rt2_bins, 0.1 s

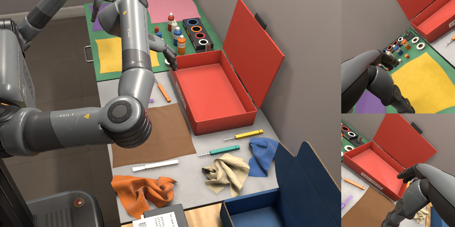R 504 29 257, 0 0 -100, 100 0 0, 96, tips 17 -13 122, 29 106 123, 6 107 125, -18 107 121. L 433 457 192, 0 0 -100, -100 0 0, 96, tips 17 13 122, 29 -106 123, 6 -107 125, -18 -107 121. Base. Camera 285 -849 971, 21 66 -72, 96 -30 1

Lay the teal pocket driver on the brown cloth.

0 128 128 129 128 128 128 0 128 128 128 128 128 128 128 128 128 128 128 128 127 128 128 128 128 128 0 128 128 128 128 128 128 128 128 128 128 128 128 128 128 127
